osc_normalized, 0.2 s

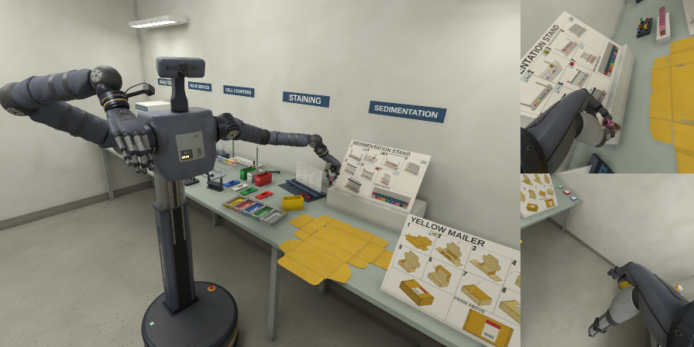R 423 -330 533, 0 0 -100, 100 0 0, 96, tips 15 -12 123, 21 106 124, 4 106 125, -13 107 122, -28 104 102. L 393 675 211, 0 0 -100, -76 -65 0, 4, tips 15 -32 124, 16 -57 125, 7 -45 63, -10 -42 56, -22 -42 51. Base. Camera 1150 -595 777, -67 65 -36, 69 72 2

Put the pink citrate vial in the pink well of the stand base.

[0.000, 0.000, 0.000, 0.000, 0.000, 0.000, -1.00, 0.000, 0.000, 0.000, 0.000, 0.000, 0.000, 0.000, 0.000, 0.000, 0.000, 0.000, 0.000, 0.000, 0.000, 0.000, 0.000, 0.000, 0.000, 0.000, 0.000, 0.000, 1.00, 0.000, 0.000, 0.000, 0.000, 0.000, 0.000, 0.000, 0.000, 0.000, 0.000, 0.000, 0.000, 0.000, 0.000, 0.000, -0.349, 0.000, -0.002]
